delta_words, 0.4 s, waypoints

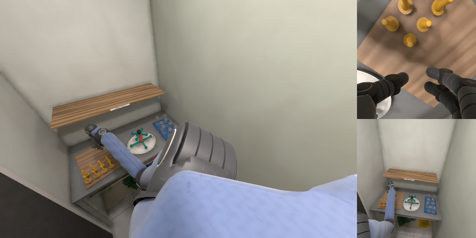R -619 822 649, -8 98 18, -99 -10 10, 30, tips 0 -26 176, 15 27 177, -15 26 177. Base. Head -77 38. Camera 1760, 0 62 79, 100 0 0

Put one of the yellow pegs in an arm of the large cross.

R right 6 down 39 near 43 tipnear 10 ccw 1 tipright 2 open 1t500499501i500499501m500499500 E500500
